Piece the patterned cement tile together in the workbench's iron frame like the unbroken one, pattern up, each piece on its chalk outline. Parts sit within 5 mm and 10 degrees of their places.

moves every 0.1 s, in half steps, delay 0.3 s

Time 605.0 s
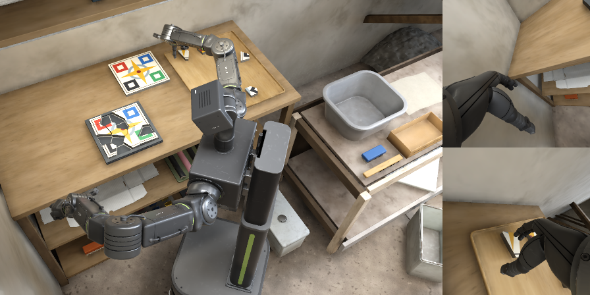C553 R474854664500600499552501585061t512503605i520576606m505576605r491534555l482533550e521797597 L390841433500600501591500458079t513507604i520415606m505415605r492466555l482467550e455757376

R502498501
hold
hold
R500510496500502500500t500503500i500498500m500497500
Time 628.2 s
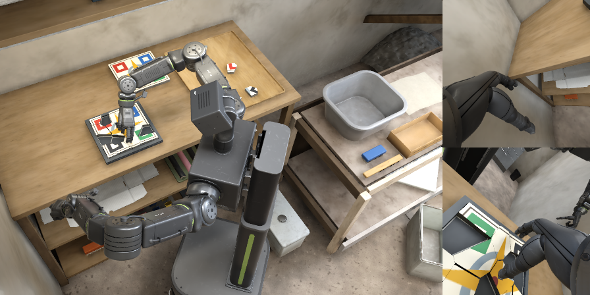C553 R428852537478597495520500402076t513495605i520584606m505584605r492533556l482533549e497796591 L390841433500600501591500458079t513507604i520415606m505415605r492466555l482467550e455757376

R564500641499584493500
R564500641498584495500
R564498641496584494500
R566498641496584494500
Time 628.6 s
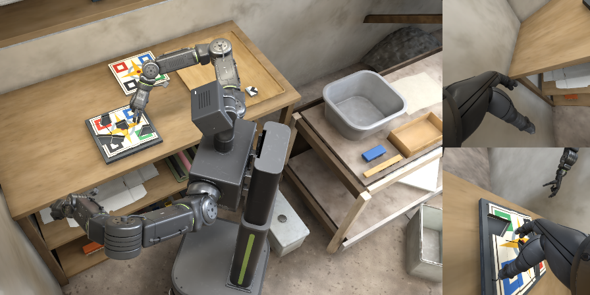C553 R438852563482598505468499405076t513495605i520584606m505584605r492533556l482533549e523797597 L390840433500600501591500458079t513507604i520415606m505415605r492466555l482467550e455757376

R566498641496584494500
R568500640495584496500
R568498640496584498500e559516480
R571498639496584498500e549516482
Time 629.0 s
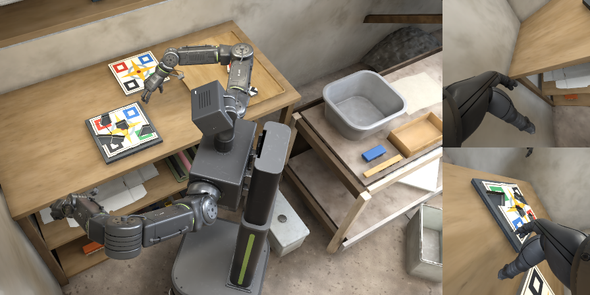C553 R450852589490599510424499434076t513495605i520584606m505584605r492533556l482533549e544801596 L390841433500600501591500458079t513507604i520415606m505415605r492466555l482467550e455758376

R571498639494586498500e537510485
R573500638494586498500e524504491
R573498638496584498500e517502492
R576498637496584500500e505500498
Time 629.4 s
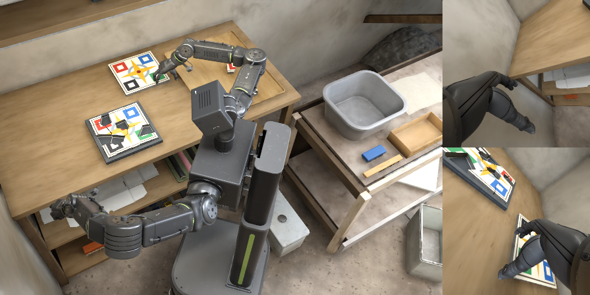C553 R462852615497599510402499482076t513495605i520584606m505584605r492533556l482533549e556804593 L390841433500600501591500458079t513507604i520415606m505415605r492466555l482467550e455757376

R578498638497584501500e495498502
R579502636497586503500
R581506637497586503500
R577512629498582504500
